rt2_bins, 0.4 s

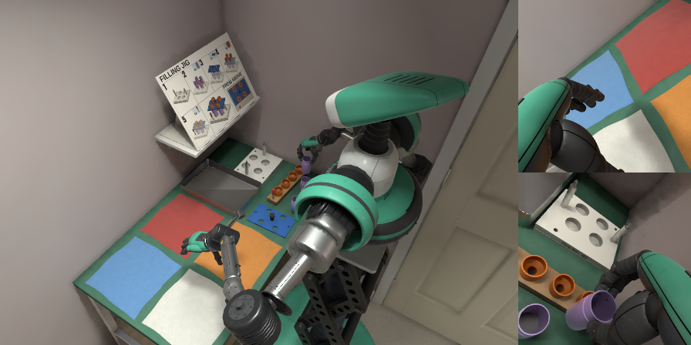R 319 -384 137, -1 1 -100, 100 -9 -1, 31, tips 15 22 124, 23 69 126, 6 68 125, -10 43 56, -22 41 51. L 378 277 204, 0 0 -100, -100 0 0, 96, tips 15 12 123, 21 -106 124, 4 -106 125, -13 -107 122, -28 -104 102. Base. Camera -124 797 1273, 36 -62 -70, -86 -51 1

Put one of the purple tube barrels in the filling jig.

0 183 132 129 129 127 128 211 128 128 128 128 128 128 128 128 128 128 128 128 128 128 128 128 128 128 128 128 128 0 128 128 128 128 128 128 128 128 128 128 128 128 128 128 128 128 128 128
